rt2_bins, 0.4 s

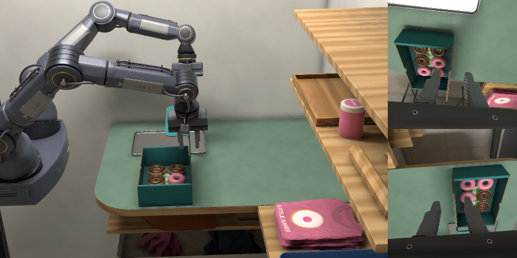R 604 -199 261, 3 31 -95, -100 0 -3, 35. L 605 203 247, 0 -43 -90, 100 1 0, 35. Base. Camera 604 -1617 1000, 1 90 -44, 100 -2 -2

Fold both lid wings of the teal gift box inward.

0 128 125 119 146 130 128 173 128 128 128 128 128 128 174 128 128 128
